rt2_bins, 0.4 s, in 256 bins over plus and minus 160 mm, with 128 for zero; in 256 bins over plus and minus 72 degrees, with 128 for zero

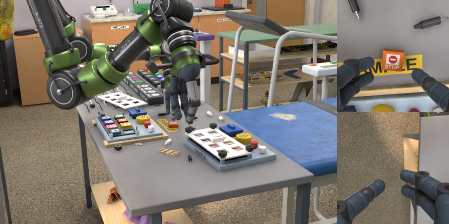R 378 -547 1074, 0 0 -100, -4 100 0, 20, tips 0 -19 145, 12 18 147, -12 18 147. L 565 121 856, 0 2 -100, -20 -98 -2, 50, tips 0 34 145, 12 -33 147, -12 -33 147. Base. Camera 48 -1457 1387, 29 91 -30, 95 -31 -3

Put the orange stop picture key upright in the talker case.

0 128 128 128 128 128 128 214 128 128 128 128 128 128 128 128 128 129 129 111 128 128 128 153 128 128 128 128 128 128 128 128 128 128 128 128
